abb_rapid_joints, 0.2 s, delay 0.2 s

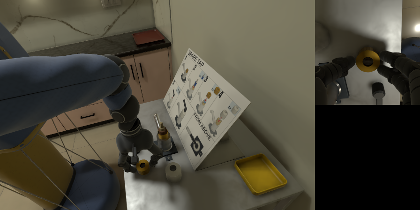R joints 117 44 -125 122 -67 9 -21, 646 -258 34, -1 0 -100, -100 -7 1, 43, tips 0 -34 176, 15 31 178, -15 31 178. Torso joints 636. Base. Camera 768 -581 561, -8 77 -63, 99 1 -12
MoveAbsJ [117.0,44.4,-125.1,121.5,-67.3,8.5,-21.3], vmax, fine, tool0;
g_MoveTo 42.7;
Set_thumb [0.0,-34.3,176.3];
Set_index [15.2,31.1,177.8];
Set_middle [-15.2,30.7,178.0];
Set_torso [635.9];
Set_base [0.0,0.0,0.0];

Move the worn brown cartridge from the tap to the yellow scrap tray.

MoveAbsJ [122.8,44.6,-121.8,121.7,-72.2,15.5,-2.6], vmax, fine, tool0;
g_MoveTo 48.7;
Set_thumb [0.0,-35.9,176.3];
Set_index [15.2,35.3,177.8];
Set_middle [-15.2,34.7,178.0];
Set_torso [635.0];
Set_base [0.1,-0.1,0.0];
